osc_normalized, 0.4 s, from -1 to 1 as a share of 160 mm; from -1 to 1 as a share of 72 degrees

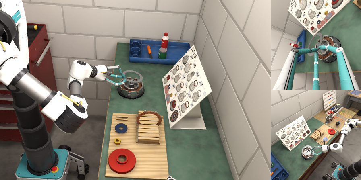R 498 200 122, 75 49 -45, -38 -25 -89, 12, tips 0 2 195, 14 11 200, -14 10 199. Base. Camera 531 -932 977, 2 77 -64, 100 2 7

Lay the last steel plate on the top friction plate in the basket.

[-0.006, -0.003, -0.211, -0.028, 0.013, 0.008, 0.78, 0.000, 0.000, 0.000, 0.000, 0.000, 0.000, 0.000, 0.000, 0.000, 0.000, 0.000, 0.000]
